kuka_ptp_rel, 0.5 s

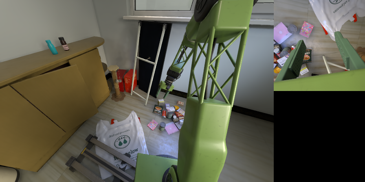R joints -1 30 124 24 45 -26, 619 76 508, -28 29 -92, -7 94 32, 64. Torso joints 168. Base. Head 8 42. Camera 23 206 1096, 74 10 -67, 14 -99 0

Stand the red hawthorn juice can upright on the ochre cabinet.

PTP_REL {A1 1.49, A2 5.53, A3 -4.44, A4 -2.36, A5 1.90, A6 2.80}
